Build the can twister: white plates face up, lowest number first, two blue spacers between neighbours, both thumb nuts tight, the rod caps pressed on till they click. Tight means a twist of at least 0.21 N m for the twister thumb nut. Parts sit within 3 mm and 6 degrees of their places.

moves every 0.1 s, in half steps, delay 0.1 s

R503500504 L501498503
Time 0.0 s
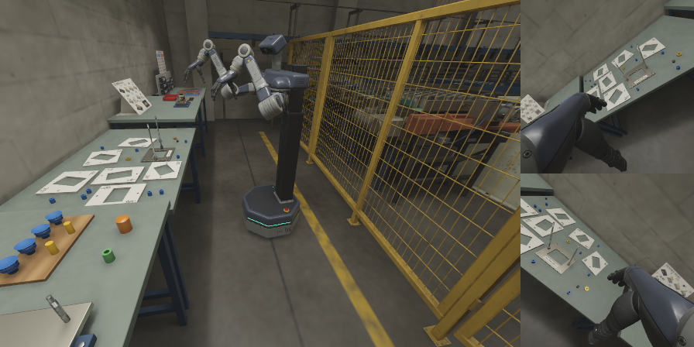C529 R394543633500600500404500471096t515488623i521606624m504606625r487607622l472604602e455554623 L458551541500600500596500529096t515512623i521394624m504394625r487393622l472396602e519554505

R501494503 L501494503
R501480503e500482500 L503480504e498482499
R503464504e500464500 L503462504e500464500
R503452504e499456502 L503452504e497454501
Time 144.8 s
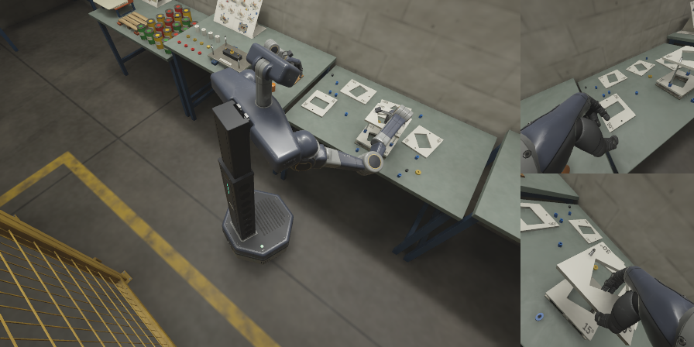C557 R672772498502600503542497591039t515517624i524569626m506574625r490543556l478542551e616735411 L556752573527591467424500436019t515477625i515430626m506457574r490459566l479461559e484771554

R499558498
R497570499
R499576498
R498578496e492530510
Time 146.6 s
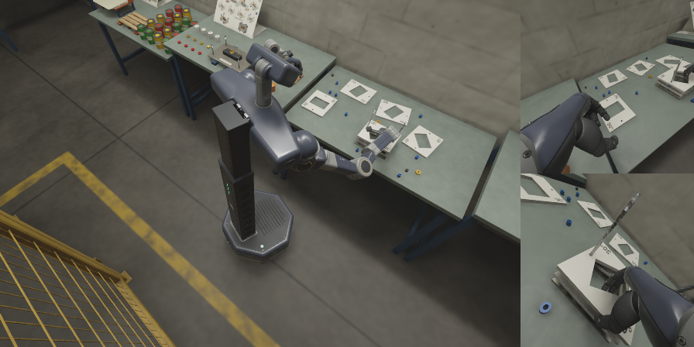C557 R672805498501600503541497591044t515515624i524572626m506577626r490543556l478542551e610750415 L556752573527591467424500436019t515477625i515430626m506457574r490459566l479461559e484771553

Rt500492500i500513500m500509500r500498504l500498503
Rt500495500i500511500m500506500l500499503
Rt500497500r500498507l501498505
Rl501499503
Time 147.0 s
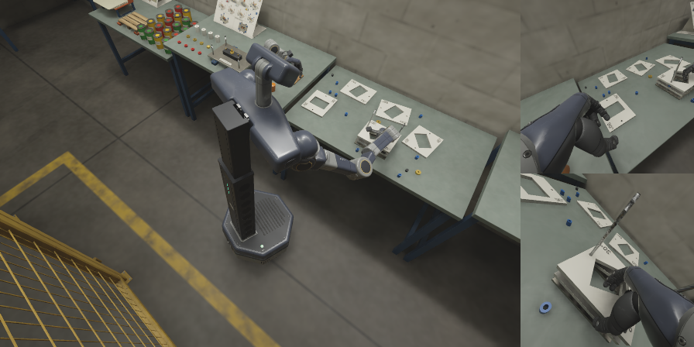C557 R672805498501600503541497591060t515509624i524584626m506584626r490541559l478541554e610750415 L556752573527591467424500436019t515477625i515430626m506457574r490459566l479461559e484771553

R499496498t500501500r500500504
R499480498r500500502l500500502
R496460495r500500502
R491448480r500500502l500500502
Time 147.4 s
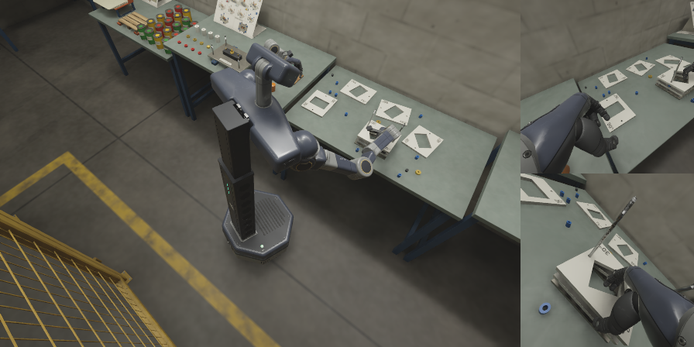C557 R672803498501600503541497591060t515509624i524584626m506584626r490540564l478540557e611749414 L556752573527591467424500436019t515477625i515430626m506457574r490459566l479461559e484771553

R485446463
R476452447e501494436
R471462436l501500501
R473472442
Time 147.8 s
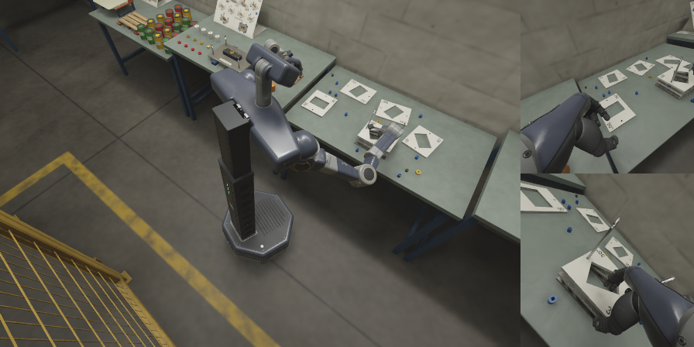C557 R668792489502600503541497591060t515509624i524585626m506584626r490540566l478540559e611747404 L556752573527591467424500436019t515477625i515430626m506457574r490459566l479461559e484771554

R481478458l500499501
R488488479
hold
hold
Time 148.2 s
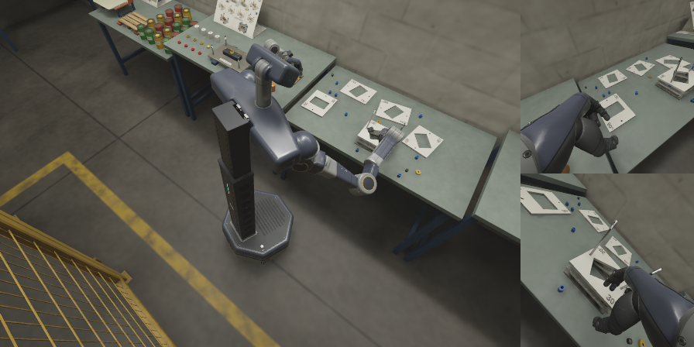C557 R665788482502600503541497591060t515509624i524585626m506584626r490540566l478539560e610748394 L556752573527591467424500436019t515477625i515430626m506457574r490459566l479461559e484771554

hold
R499498498
Rt500498500i499503500m500495498
Rt499491501i496510501m499481489
Rt500484500i494517499m499463468
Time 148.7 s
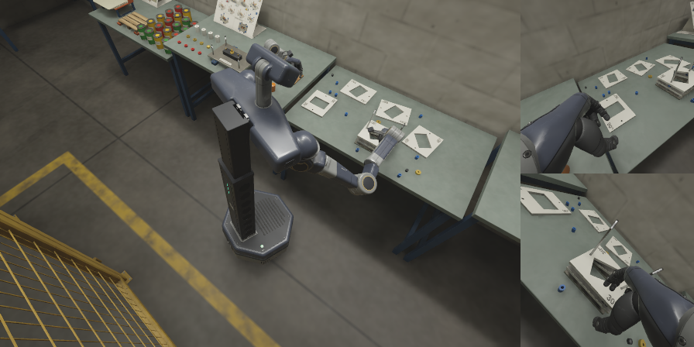C557 R665788482501600503541497591060t515509624i524585626m506583625r490540566l478539560e610748394 L556752573527591467424500436019t515477625i515430626m506457574r490459566l479461559e484771554

Rt500482498i494516497m500467461
Ri495510498m501483464
hold
hold
